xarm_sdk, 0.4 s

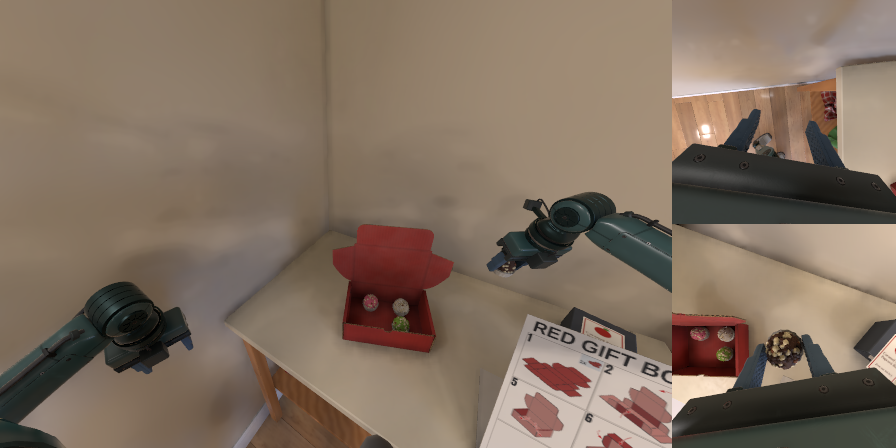R 589 -334 1021, 38 7 -92, 20 -98 0, 49. L 319 402 913, 17 19 -97, 75 -67 0, 64. Base. Camera 115 13 1396, 84 13 -52, 15 -99 0
right.set_servo_cartesian([589.1, -333.8, 1021.2, 179.9, -22.9, 11.4])
right.set_gripper_position(378)
left.set_servo_cartesian([319.1, 401.7, 912.6, -180.0, -14.6, 48.3])
left.set_gripper_position(495)
base.move(0.0, 0.0, 0.0)

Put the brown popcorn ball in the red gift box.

right.set_servo_cartesian([591.2, -333.6, 1019.1, 179.9, -22.7, 11.4])
right.set_gripper_position(350)
left.set_servo_cartesian([321.3, 402.0, 911.6, -179.8, -14.4, 48.3])
base.move(23.2, -0.4, 0.0)
